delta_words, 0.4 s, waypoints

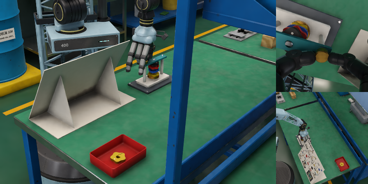R 43 665 1527, -2 100 -2, -46 -2 -89, 19, tips 0 -23 158, 30 94 176, 0 20 160, -30 98 175. Base. Camera 1640, 1 47 88, 100 -2 0

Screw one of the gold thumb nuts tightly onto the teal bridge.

R up 2 ccw 15 open 3t500497500i500501500m500502500r500501500 B500500500
